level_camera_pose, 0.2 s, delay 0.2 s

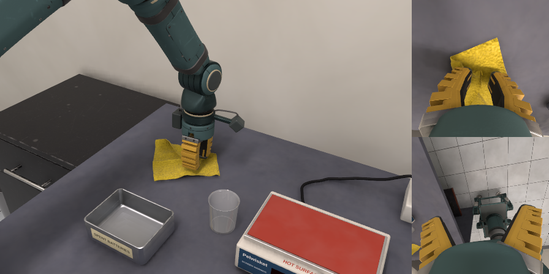R -14 275 -24, 0 100 0, -50 0 -87, 87. L -10 516 689, -3 100 -6, -41 -6 -91, 30. Camera 537, 1 56 83, 100 -2 0
R496569244500600500450500413087 L497629422497600494459494409030

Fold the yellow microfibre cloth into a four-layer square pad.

L498631423497600494458494409018
